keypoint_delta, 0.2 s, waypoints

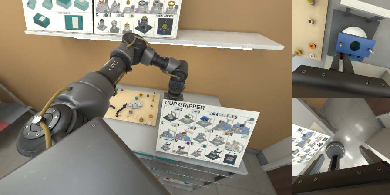R 538 262 66, 0 100 0, 72 0 -69, 110. L 159 547 458, 0 100 0, 99 0 -16, 12. Base. Head 44 44. Camera 637, 0 70 72, 100 0 0

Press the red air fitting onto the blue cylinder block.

R500500500 L500498500515500497485500502 B500500500
